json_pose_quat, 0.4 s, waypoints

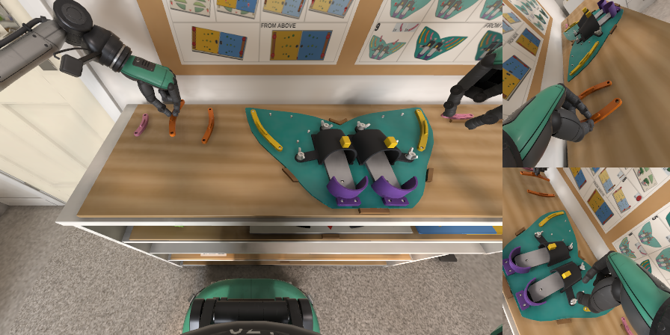R 416 -349 183, -1 0 -100, 85 52 -1, 8, tips 15 30 124, 15 63 126, 6 44 74, -10 40 66, -21 39 59. L 573 213 64, 0 -2 -100, -11 99 -2, 0, tips 15 -39 123, 16 -56 124, 6 -44 64, -10 -41 57, -22 -42 51. Base. Head 0 43. Camera 174 0 383, 57 0 -82, 0 -100 0
{"right": {"position": [0.416, -0.349, 0.183], "rotation": [0.005, -0.488, -0.873, 0.001], "gripper": 0.008, "thumb": [0.015, 0.030, 0.124], "index": [0.015, 0.063, 0.126], "middle": [0.006, 0.044, 0.074], "ring": [-0.010, 0.040, 0.066], "little": [-0.021, 0.039, 0.059]}, "left": {"position": [0.573, 0.213, 0.064], "rotation": [0.000, -0.056, 0.998, -0.012], "gripper": 0.000, "thumb": [0.015, -0.039, 0.123], "index": [0.016, -0.056, 0.124], "middle": [0.006, -0.044, 0.064], "ring": [-0.010, -0.041, 0.057], "little": [-0.022, -0.042, 0.051]}, "base": [0.000, 0.000, 0.000], "head": [0.000, 0.748]}

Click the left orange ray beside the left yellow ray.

{"left": {"position": [0.568, 0.110, 0.065], "rotation": [0.005, -0.143, 0.990, -0.015], "thumb": [0.016, -0.047, 0.120], "index": [0.017, -0.048, 0.122], "middle": [0.006, -0.045, 0.063], "ring": [-0.010, -0.042, 0.056]}, "head": [0.000, 0.746]}
